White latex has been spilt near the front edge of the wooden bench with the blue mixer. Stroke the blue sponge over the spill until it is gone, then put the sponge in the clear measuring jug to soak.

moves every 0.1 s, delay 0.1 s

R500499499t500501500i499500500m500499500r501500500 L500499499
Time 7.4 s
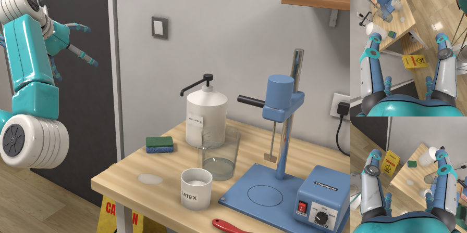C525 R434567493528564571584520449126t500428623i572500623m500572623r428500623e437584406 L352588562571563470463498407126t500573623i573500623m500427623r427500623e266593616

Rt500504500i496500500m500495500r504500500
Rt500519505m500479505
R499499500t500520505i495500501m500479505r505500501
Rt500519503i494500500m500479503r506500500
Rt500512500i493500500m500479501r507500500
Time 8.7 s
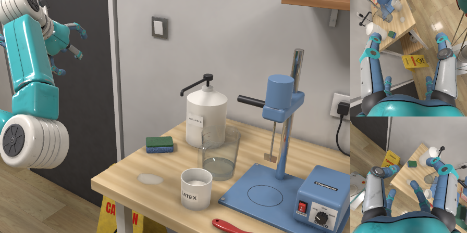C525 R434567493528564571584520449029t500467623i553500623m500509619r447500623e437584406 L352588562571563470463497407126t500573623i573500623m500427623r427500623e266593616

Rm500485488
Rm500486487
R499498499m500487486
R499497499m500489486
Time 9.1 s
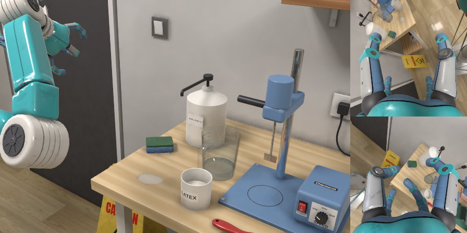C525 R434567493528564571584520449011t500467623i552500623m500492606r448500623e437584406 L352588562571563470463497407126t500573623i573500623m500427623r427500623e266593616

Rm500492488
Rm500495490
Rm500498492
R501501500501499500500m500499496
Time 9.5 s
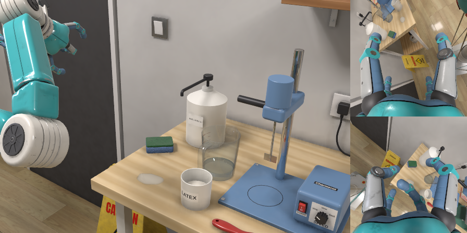C525 R434567493528564571584520449001t500467623i552500623m500482591r448500623e437583406 L352588562571563470463497407126t500573623i573500623m500427623r427500623e266593616

R507508504504497501500m500500497
R514517509506495502500m500500497
R520527517509493502500m500500497
R523535524510492501500m500500497
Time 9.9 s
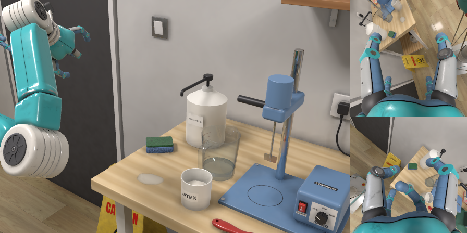C525 R438572496523559577586525456001t500467623i553500623m500482587r447500623e436595405 L352588562571563470463498407126t500573623i573500623m500427623r427500623e266593616

R521540529507493498500m500500497
R518542532503494495500m500500497
R516543532498495492500m500500497
R516544532493496489500m500500497e507492506
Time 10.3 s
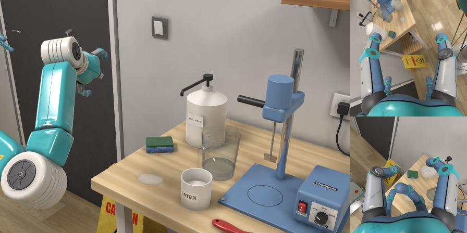C525 R449593511517553583592522468001t500467623i553500623m500482583r447500623e435606407 L352588562571563470463498407126t500573623i573500623m500427623r427500623e266593616

R517544531489496486500m500500497
R517543529485495485500
R519541527482495485500m500501497e521478531
R520539526480495485500e521492538
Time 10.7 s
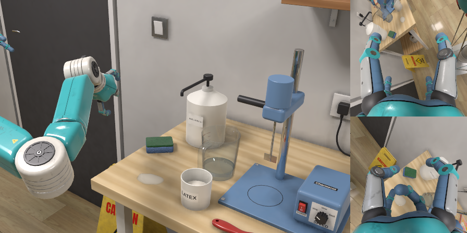C525 R457613523523566572596496473002t500467623i553500623m500482580r447500623e442597415 L352588562571563470463498407126t500573623i573500623m500427623r427500623e266593616

R520537525479495487500e519503545
R520536525478495488500
R520537528475494489500
R520537533471494490500
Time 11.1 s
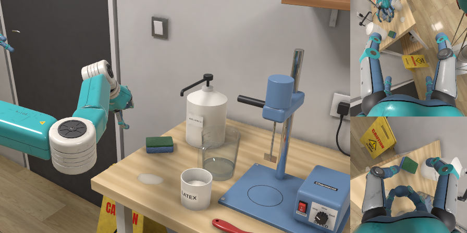C525 R466628533530580552595474484002t500467623i553500623m500483579r447500623e451600438 L352588562571563470463498407126t500573623i573500623m500427623r427500623e266593616

R519536535469494492500
R516533533471496494500
R511527524477498495500
R507519514485499497500
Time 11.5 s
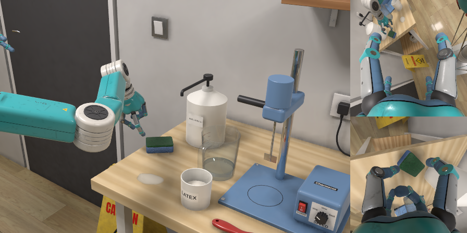C525 R476644546535592515593463506002t500467623i553500623m500483579r447500623e451603469 L352588562571563470463497407126t500573623i573500623m500427623r427500623e266593616

R504511506492500498500
R501504503496501499500
R500501501
hold
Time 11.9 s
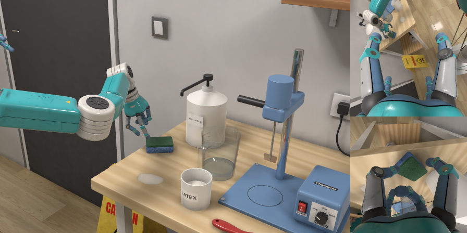C525 R477649549537593504592463511002t500467623i553500623m500483579r447500623e449604475 L352588562571563470463498407126t500573623i573500623m500427623r427500623e266593616

hold
hold
hold
R504505499
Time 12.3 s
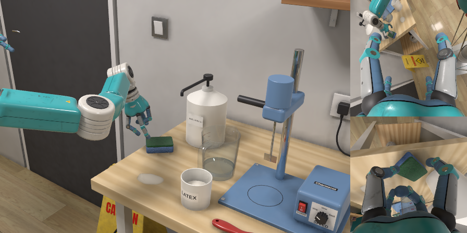C525 R478649549537593504592463510002t500467623i553500623m500483579r447500623e449604475 L352588562571563470463497407126t500573623i573500623m500427623r427500623e266593616

R508512499500501500500
R506515499
R503516499
R501516499
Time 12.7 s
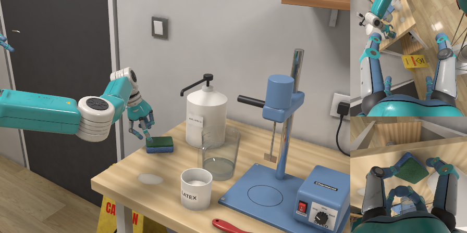C525 R480655549537593504592463509002t500467623i553500623m500483579r447500623e449606476 L352588562571563470463497407126t500573623i573500623m500427623r427500623e266593616

R500515499
R499512499e497510500
R499510499
R499506499
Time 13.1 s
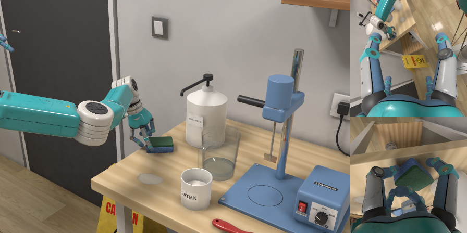C525 R480662549537593504592463509002t500467623i553500623m500483579r447500623e447610476 L352588562571563470463497407126t500573623i573500623m500427623r427500623e266593616

hold
hold
hold
Rt500508500i491500500r509500500
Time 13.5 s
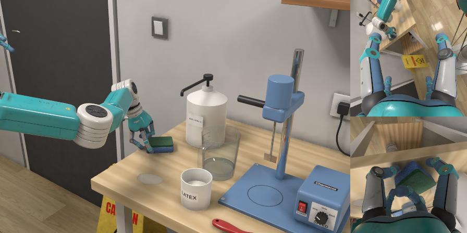C525 R480663549537593504592463509002t500467623i553500623m500483579r447500623e447610476 L352588562571563470463497407126t500573623i573500623m500427623r427500623e266593616

Ri492500500r508500500
Ri493500501r507500501
Ri494500501r506500501
Ri494500501r506500501
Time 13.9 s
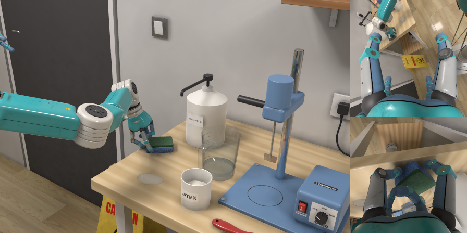C525 R480663549537593504592463509000t500475623i545500623m500483579r455500623e447610476 L352588562571563470463497407126t500573623i573500623m500427623r427500623e266593616

Ri494500500r506500500
Ri494500500r506500500
Ri494500500r506500500
Ri494500500r506500500
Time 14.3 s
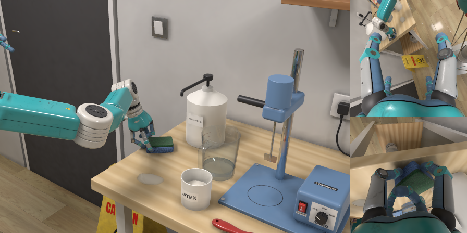C525 R480663549537593504592463509000t500475623i538500624m500483579r462500624e447610476 L352588562571563470463497407126t500573623i573500623m500427623r427500623e266593616

Ri494500500r506500500
Ri494500500r506500500
Ri494500500r506500500
R500497499
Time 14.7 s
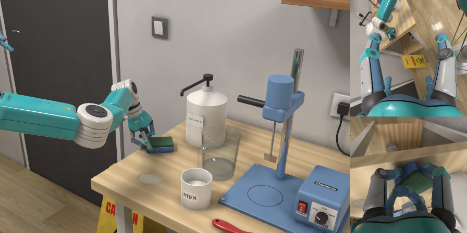C525 R480663549537593504592463509000t500475623i537500624m500483579r463500624e447610476 L352588562571563470463497407126t500573623i573500623m500427623r427500623e266593616

R500488500
R500480497
R499481483
R498487467
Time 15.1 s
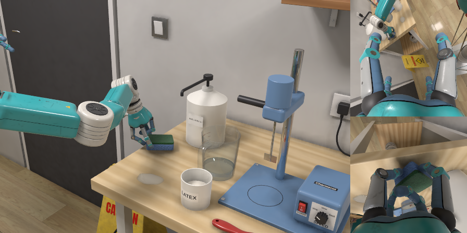C525 R480658548537593504592463510000t500475623i536500625m500483579r464500625e449607472 L352588562571563470463497407126t500573623i573500623m500427623r427500623e266593616

R498494452
R499498445
R498499442
R498499442e500487442
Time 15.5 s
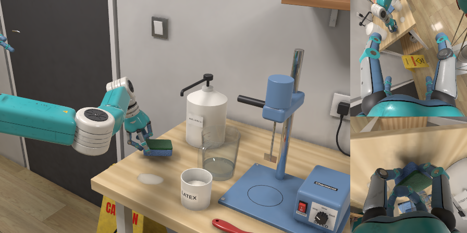C525 R479656526538593504592462510000t500475623i536500625m500483579r464500625e452603449 L352588562571563470463497407126t500573623i573500623m500427623r427500623e266593616

R498499446500499500500
R498499452
R498499465
R499499477
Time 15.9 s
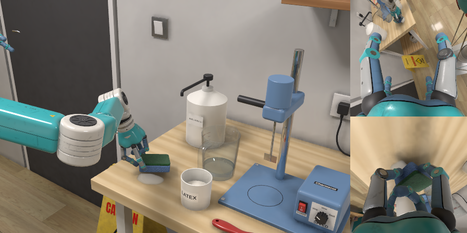C525 R477656504538593504592462511000t500475623i535500625m500483579r465500625e449595430 L352588562571563470463497407126t500573623i573500623m500427623r427500623e266593616

R500499488
hold
hold
hold
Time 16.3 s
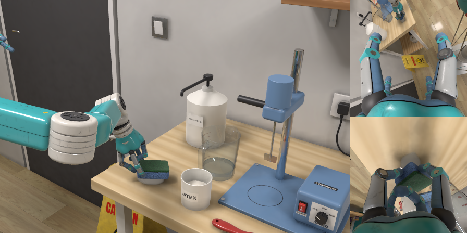C525 R477656500537593504592462510000t500475623i535500625m500483579r465500625e448592427 L352588562571563470463497407126t500573623i573500623m500427623r427500623e266593616

R499506500
R499513500
R500515500
R499514500i496500499r504500499
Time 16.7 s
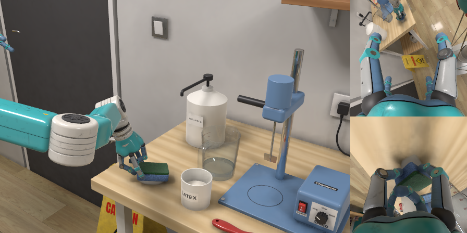C525 R476660500537593504592463510000t500475623i535500625m500483579r465500625e448595428 L352588562571563470463497407126t500573623i573500623m500427623r427500623e266593616

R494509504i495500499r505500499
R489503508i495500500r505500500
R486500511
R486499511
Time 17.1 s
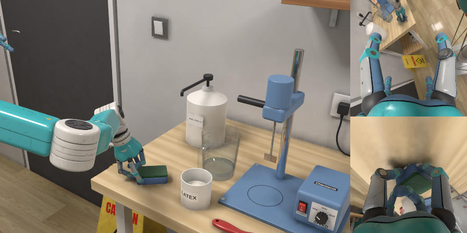C525 R473664503537593504592462510000t500475623i534500625m500483579r466500625e449599431 L352588562571563470463497407126t500573623i573500623m500427623r427500623e266593616

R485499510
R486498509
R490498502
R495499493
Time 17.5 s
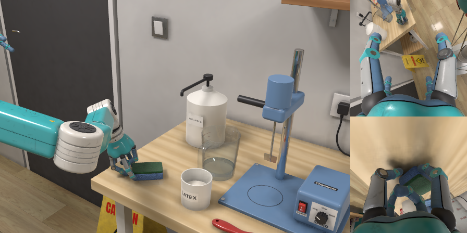C525 R468664507537593504592462510000t500475623i534500625m500483579r466500625e449602433 L352588562571563470463497407126t500573623i573500623m500427623r427500623e266593616

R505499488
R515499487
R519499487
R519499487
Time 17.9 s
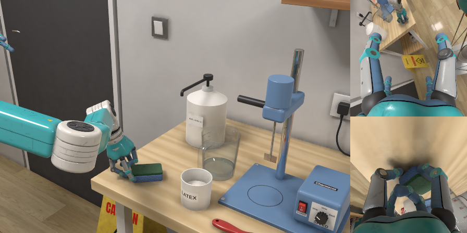C525 R471664502537593504592462510000t500475623i534500625m500483579r467500625e448598429 L352588562571563470463497407126t500573623i573500623m500427623r427500623e266593616

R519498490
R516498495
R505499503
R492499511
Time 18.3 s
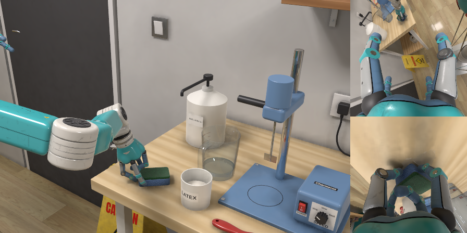C525 R478664500537593504592463510000t500475623i533500625m500483579r467500625e448597428 L352588562571563470463497407126t500573623i573500623m500427623r427500623e266593616

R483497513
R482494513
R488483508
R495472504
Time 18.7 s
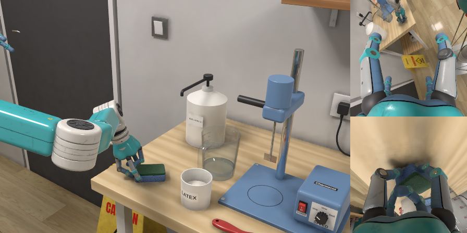C525 R472662505537593504592463511000t500475623i533500625m500483579r467500625e449598432 L352588562571563470463497407126t500573623i573500623m500427623r427500623e266593616

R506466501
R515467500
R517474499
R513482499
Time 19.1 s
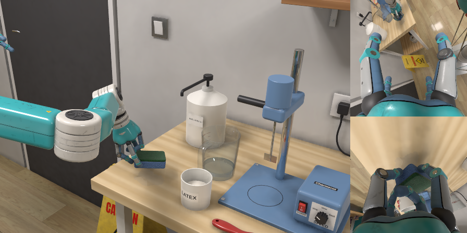C525 R477648505537593504592462511000t500475623i533500625m500483579r467500625e450591431 L352588562571563470463497407126t500573623i573500623m500427623r427500623e266593616

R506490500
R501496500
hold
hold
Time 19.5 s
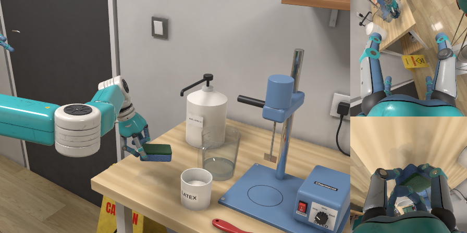C525 R478645505537593504592462511000t500475623i533500625m500483579r467500625e450590431 L352588562571563470463497407126t500573623i573500623m500427623r427500623e266593616

R502495500504505501500
R505489502508511501500
R509482503512518502500
R512476504516524502500
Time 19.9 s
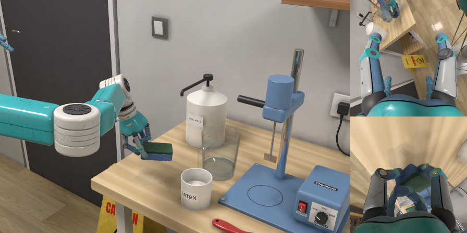C525 R480642506537593507593463497000t500475623i533500625m500483579r467500625e450589430 L352588562571563470463497407126t500573623i573500623m500427623r427500623e266593616

R515471504517527502500
R517468504518529502500
R518467505518530501500
R519467504518530500500
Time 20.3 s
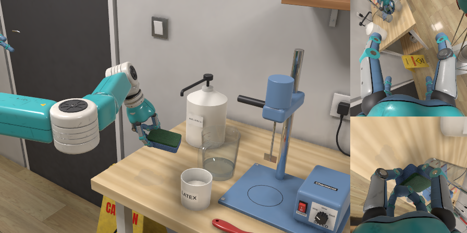C525 R487630508540590515582472450000t500475623i533500625m500483579r467500625e450586430 L352588562571563470463497407126t500573623i573500623m500427623r427500623e266593616

R519469504518530500500
R520470504519530501500
R520473504520529501500e502505506 Le500501500
R520476504520528500500
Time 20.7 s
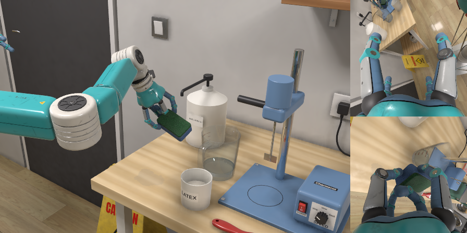C525 R496616510548585520550493414000t500475623i533500625m500483579r467500625e450586432 L352588562571563470463497407126t500573623i573500623m500427623r427500623e266593616

R520478504520528500500
R520478504521528501500
R520480504522527501500
R520482505523527501500
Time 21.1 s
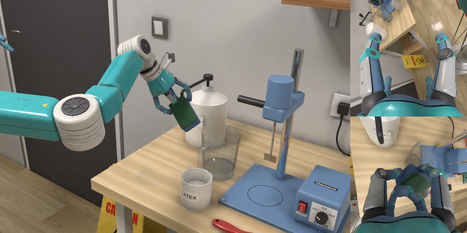C525 R506607512557578524509523403000t500475623i533500625m500483579r467500625e451588435 L352588562571563470463497407126t500573623i573500623m500427623r427500623e266593616

R521484505523526501500
R521486506524526501500
R522489506524525501500
R523491506524525501500
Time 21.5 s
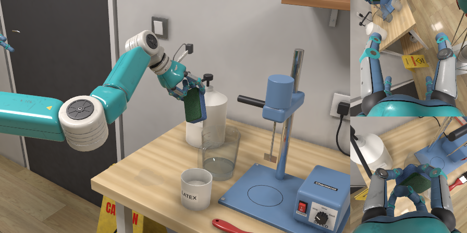C525 R516600514567570526473555421000t500475623i533500625m500483579r467500625e452592441 L352588562571563470463497407126t500573623i573500623m500427623r427500623e266593616

R526496505525525502500
R528502504524524502500
R530509501521523501500
R530514498518522501500
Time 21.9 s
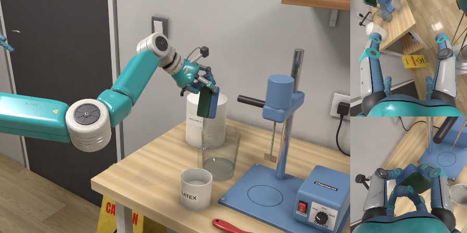C525 R530601516576561522447578466000t500475623i533500625m500483579r467500625e453597449 L352588562571563470463497407126t500573623i573500623m500427623r427500623e266593616

R524514497513517500500
R516510497508511500500
R508505498504505500500
hold
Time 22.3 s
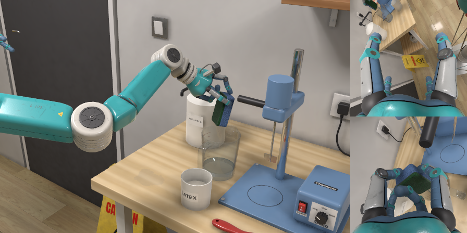C525 R539606514579559516442581488000t500475623i533500625m500483579r467500625e453600454 L352588562571563470463497407126t500573623i573500623m500427623r427500623e266593616

hold
hold
R499498499
hold
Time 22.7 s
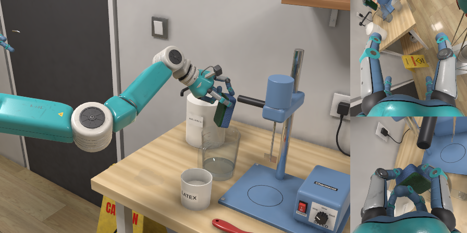C525 R539606514579559517443581488000t500475623i533500625m500483579r467500625e453600454 L352588562571563470463497407126t500573623i573500623m500427623r427500623e266593616

R499497499
hold
R499498499
hold
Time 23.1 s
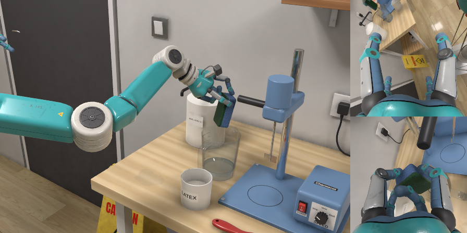C525 R539605514579559517443581488000t500475623i533500625m500483579r467500625e453600454 L352588562571563470463497407126t500573623i573500623m500427623r427500623e266593616

hold
R500507498
R501516498500500501500
R502522498
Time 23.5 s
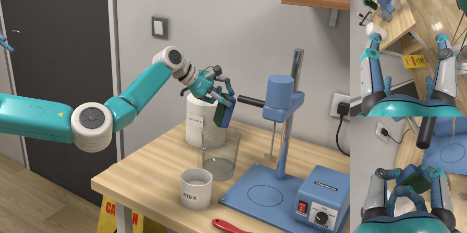C525 R539608514579559517442581488000t500475623i533500625m500483579r467500625e452602453 L352588562571563470463497407126t500573623i573500623m500427623r427500623e266593616

R502524497500500501500
R502524497499500502500
R502523497
R502522498
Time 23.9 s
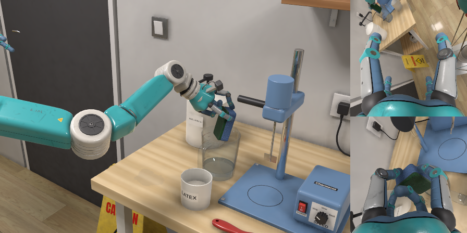C525 R540619513578561516440579487000t500475623i533500625m500483579r467500625e451606452 L352588562571563470463497407126t500573623i573500623m500427623r427500623e266593616

R502519498
R501516498
R501514498500500501500
R501513498
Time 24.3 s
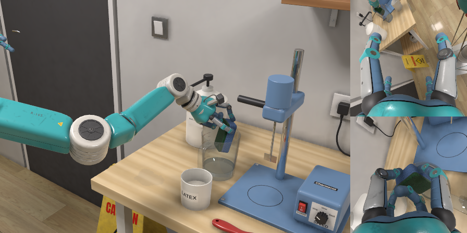C525 R541629512577562516440579487000t500475623i533500625m500483579r467500625e450609452 L352588562571563470463497407126t500573623i573500623m500427623r427500623e266593616

R500511499
R500506499
hold
hold
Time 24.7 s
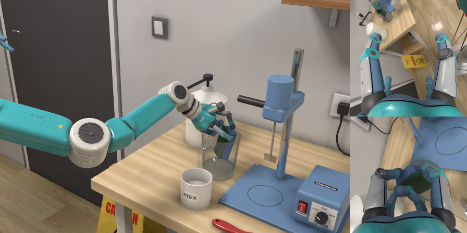C525 R541632512577562516439579487000t500475623i533500625m500483579r467500625e450610452 L352588562571563470463497407126t500573623i573500623m500427623r427500623e266593616

hold
Rt500495500i509500501r491500501
hold
Ri509500501r491500501
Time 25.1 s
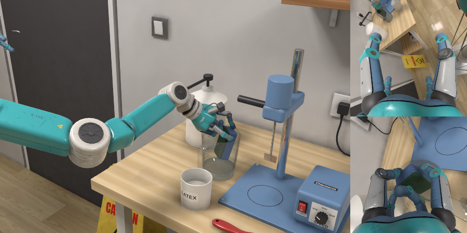C525 R541632512577562516439579487000t500473623i536500626m500483579r464500626e450610452 L352588562571563470463497407126t500573623i573500623m500427623r427500623e266593616

R499498499i505500499r495500499
Ri504500498r496500498
Ri504500498r496500498
hold
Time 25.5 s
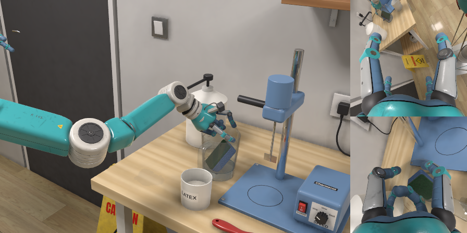C525 R541632512577562516440579487000t500470623i543500625m500483579r457500625e450610452 L352588562571563470463497407126t500573623i573500623m500427623r427500623e266593616

Ri503500498r497500498
Ri503500498r497500498
Ri503500498
Ri505500499r495500499
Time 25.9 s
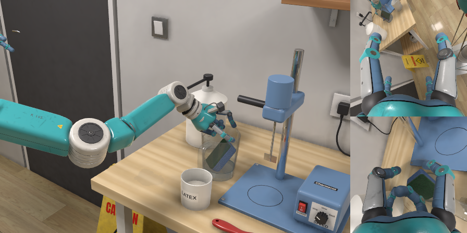C525 R541632512577562516440579487000t500470623i545500623m500483579r456500623e450610452 L352588562571563470463497407126t500573623i573500623m500427623r427500623e266593616

Ri506500499r494500499
Ri506500500r493500500
Ri504500500r494500500
R500500500i502500501r496500501
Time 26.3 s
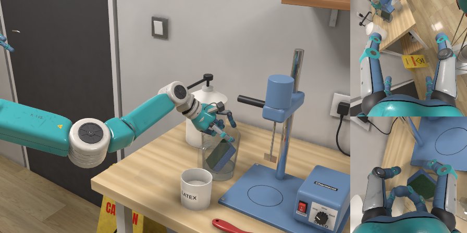C525 R541632512577562516440579487000t500470623i546500622m500483579r455500622e450610452 L352588562571563470463497407126t500573623i573500623m500427623r427500623e266593616

R501500500i500500501r497500501
hold
hold
R501491500t500492500i492500500m500509518r510500500
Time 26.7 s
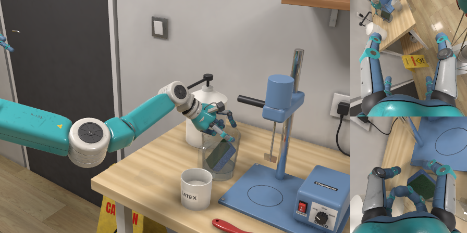C525 R541632512577562516440579487000t500470623i544500623m500483579r454500623e450610452 L352588562571563470463498407126t500573623i573500623m500427623r427500623e266593616

R500480500t500484500i500500501m500544542r502500500
R498470499t500477500i510500500m500563542r492500500
R492467497t500475500i521500500m500568527r480500500
R479469492m500550508
